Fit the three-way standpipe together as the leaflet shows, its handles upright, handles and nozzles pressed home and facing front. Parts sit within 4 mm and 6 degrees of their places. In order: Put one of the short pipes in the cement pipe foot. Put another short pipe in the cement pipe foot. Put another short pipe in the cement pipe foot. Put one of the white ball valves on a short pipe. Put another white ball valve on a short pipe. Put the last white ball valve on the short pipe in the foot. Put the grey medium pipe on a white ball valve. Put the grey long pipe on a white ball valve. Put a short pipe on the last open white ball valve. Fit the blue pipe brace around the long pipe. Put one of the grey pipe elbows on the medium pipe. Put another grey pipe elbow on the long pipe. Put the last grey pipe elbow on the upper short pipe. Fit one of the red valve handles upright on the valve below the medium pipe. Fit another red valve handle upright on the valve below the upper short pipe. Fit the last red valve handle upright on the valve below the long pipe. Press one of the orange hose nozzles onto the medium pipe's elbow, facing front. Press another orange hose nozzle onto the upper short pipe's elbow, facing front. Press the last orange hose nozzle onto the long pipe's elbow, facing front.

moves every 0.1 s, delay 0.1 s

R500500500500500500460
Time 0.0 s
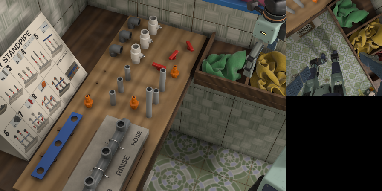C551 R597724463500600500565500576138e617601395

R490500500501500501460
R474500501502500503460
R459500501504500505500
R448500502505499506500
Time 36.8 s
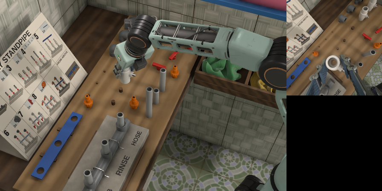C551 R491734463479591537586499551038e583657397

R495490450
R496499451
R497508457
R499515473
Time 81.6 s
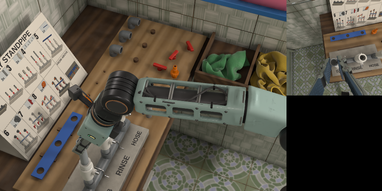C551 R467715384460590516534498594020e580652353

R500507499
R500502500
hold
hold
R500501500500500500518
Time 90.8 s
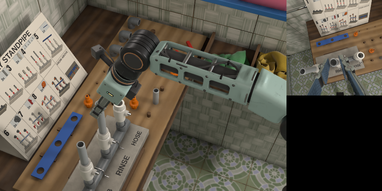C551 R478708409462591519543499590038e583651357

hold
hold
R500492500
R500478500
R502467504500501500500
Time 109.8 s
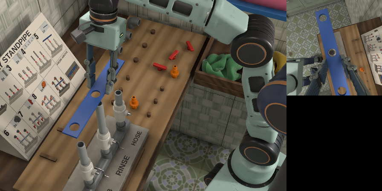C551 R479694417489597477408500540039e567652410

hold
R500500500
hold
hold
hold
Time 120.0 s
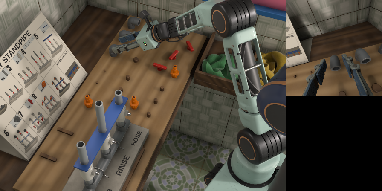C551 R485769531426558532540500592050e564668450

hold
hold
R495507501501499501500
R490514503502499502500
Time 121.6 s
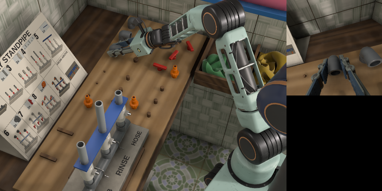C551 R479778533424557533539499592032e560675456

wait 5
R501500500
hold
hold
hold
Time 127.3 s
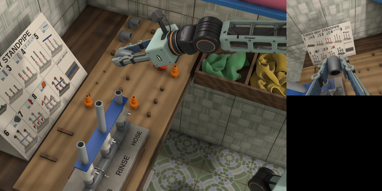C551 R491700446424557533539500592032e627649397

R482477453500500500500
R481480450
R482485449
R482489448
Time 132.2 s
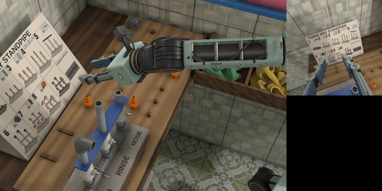C551 R472701436431560540550500587050e608653396

R510528546499503499500
R511528548500503499500
R511528548500503499500
R510528547499503500500
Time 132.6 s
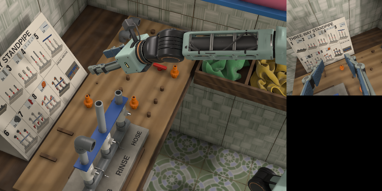C551 R477713456433561543554500584065e606654401

R510528547499504500500
R510528547500504499500
R511528547500503499500
R511528547500503499500
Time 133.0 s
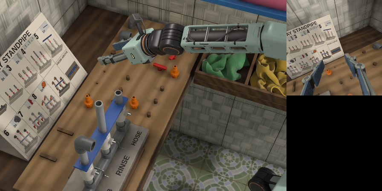C551 R482725477436562546558500581065e602657408

R510528547500503499500
R508528547500503499500
R509528549499504499500
R508528548499504499500
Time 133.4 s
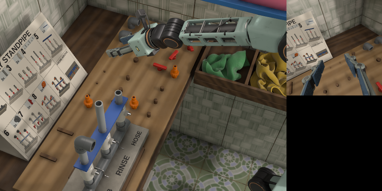C551 R487738497439563548562499579065e598661419

R506527547499503499500
R504528548499503499500
R504527548499504499500
R503527548499504498500
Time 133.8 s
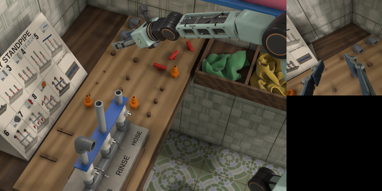C551 R490750518443565550566500576065e594670434

R501526548499503498500
R499526548498503498500
R498525545498503498500
R498519534499503498500
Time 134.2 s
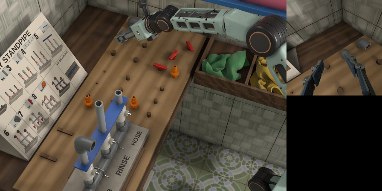C551 R491762539448569550569500572065e589685449

R499512523
R499505511
hold
R499499500
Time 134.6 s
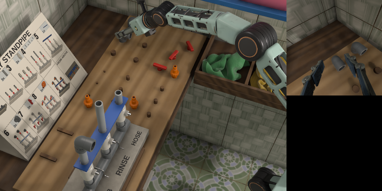C551 R491768550451571551571499570065e586696456

hold
R500501500
R498508502499501499500
R496515505
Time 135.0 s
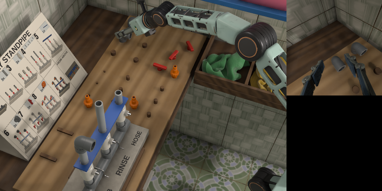C551 R490768550450570551571499570065e586696456

R494520506
R495518507
R495514505
R496510504
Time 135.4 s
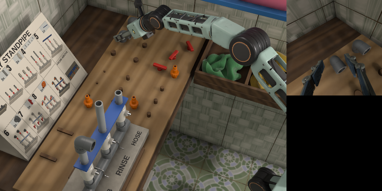C551 R488776553452571551572499569065e583705458

R498504502
hold
hold
R500500500500500500460
R500500500500500500460
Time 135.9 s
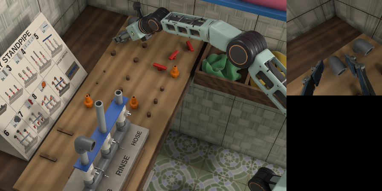C551 R487778554452571551572499570065e582707459

R500500500500500500460
R500500500500500500460
R499501499500500500460
R499502499500500500467
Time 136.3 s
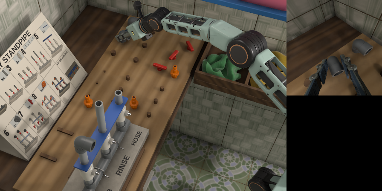C551 R488777554451571551572499570033e582706459

hold
hold
hold
hold
R500487499
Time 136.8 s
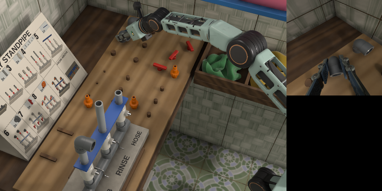C551 R487777554451571551572499569032e582706459

R500472496
R503465483
R507470467
R510479455500499500500
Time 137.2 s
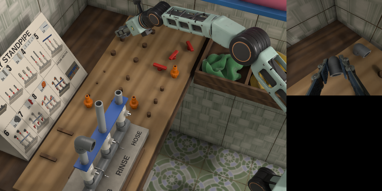C551 R488768551451571551572499570032e584699456

R511485448
R511488446
R509484447500499499500
R507480450500498499500
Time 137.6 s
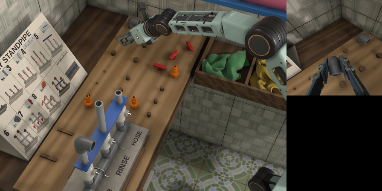C551 R492761529450570551571500570032e588678441

R505476450499497499500
R504472452499497499500
R503469454499497499500
R501468455499497500500
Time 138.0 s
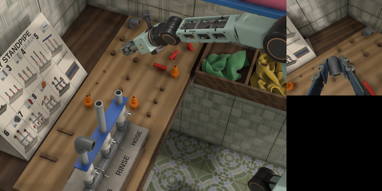C551 R494750508449570549568499573032e594665425

R500465455500496500500
R500465457500496500500
R499464457499495500500
R498463456499495500500
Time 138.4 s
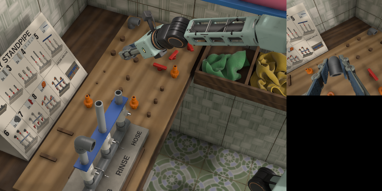C551 R494736488446570546565500576032e603657413

R497464456500496499500
R496465455500496499500
R495467456499495500500
R494468456499495500500
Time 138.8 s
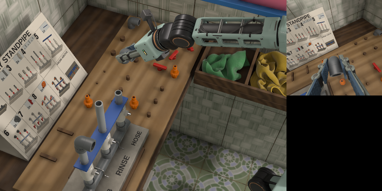C551 R493720469444571542560499580032e611653405

R493469453500495500500
R492471452500496500500
R490472452499495500500
R489474452499495500500
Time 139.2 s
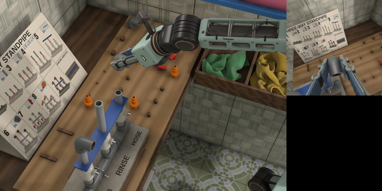C551 R490707449441571538554500584032e616651400

R488476452499495500500
R487476450500496500500
R487478451500496500500
R487480452500495500500
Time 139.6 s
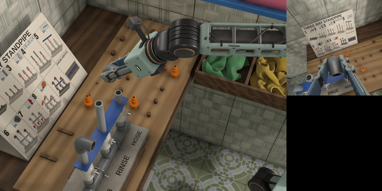C551 R484696428439572533548501588032e615651398

R488483455499495500500
R492498469499497500500
R495511485
R498511495
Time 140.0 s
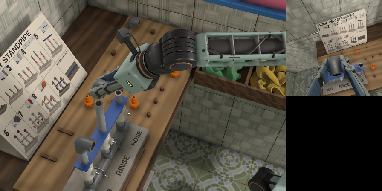C551 R479690410437572529543501590032e610653395

hold
hold
hold
hold
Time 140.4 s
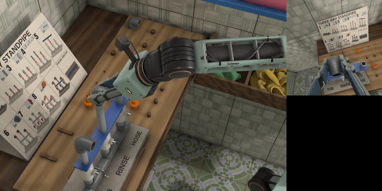C551 R479693409437572529543501590032e610653395

hold
R500500501
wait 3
R499505500501500499500
R498510500
R498511500
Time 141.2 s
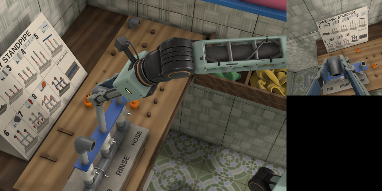C551 R478695409437572530543500590032e609653395

R500509500
R501508500
R500509500
R499510500
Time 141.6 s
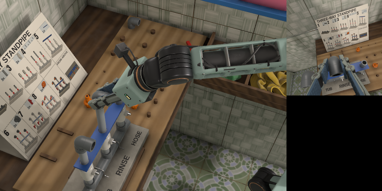C551 R478699409437572530543500590032e609653395

R500511499
R500507499
hold
hold
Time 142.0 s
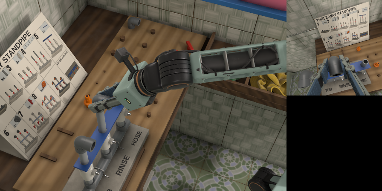C551 R478701409437572530543500590032e610653395

R500502500500500500518
hold
hold
hold
R500497501
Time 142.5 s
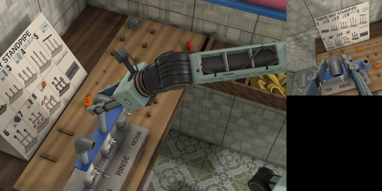C551 R478702409437572530543500590050e610653395

R500488500
R500477500
R500468500
R500466500500499500515
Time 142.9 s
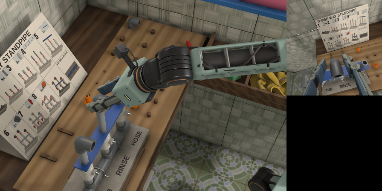C551 R478697409437572530543500590050e609653395

R500471500
R500480500
R499491500
R499498500
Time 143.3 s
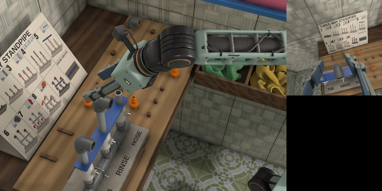C551 R478685409437572529542500591065e608653395

hold
hold
hold
R500505500e499505503
R500513500e499513503
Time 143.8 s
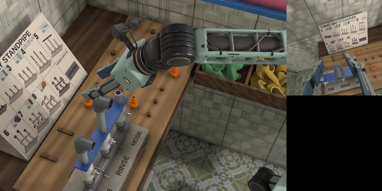C551 R478684409437572529542500591065e607654395

R500521501e499520501
R500524500e500522500
R500526500e500522500
R500524500e500521500
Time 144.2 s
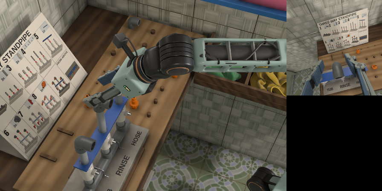C551 R478694409437572529542500591065e608663396

R500518500e499521500
R501508500e498515500
hold
R500500500
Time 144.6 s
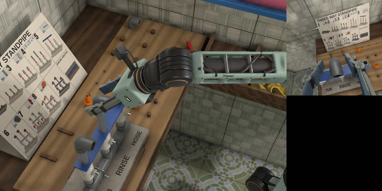C551 R478700409437572529542500591065e607669396

hold
hold
R489497509500501500500
R477494520
